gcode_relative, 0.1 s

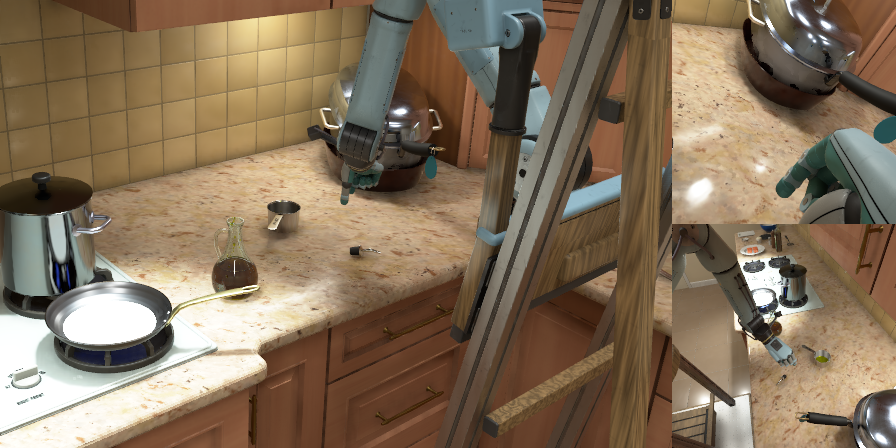R 697 -88 1048, 26 -2 -97, 48 -86 14, 18, tips 15 24 125, 15 70 126, 6 44 74, -10 40 66, -22 39 60. Camera -617 1159 1810, 67 -62 -42, -66 -75 6

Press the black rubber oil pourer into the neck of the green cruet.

G91 G1 X-10.1 Y-3.1 Z-11.7 A-1.2 B-0.4 C3.6 S14.2
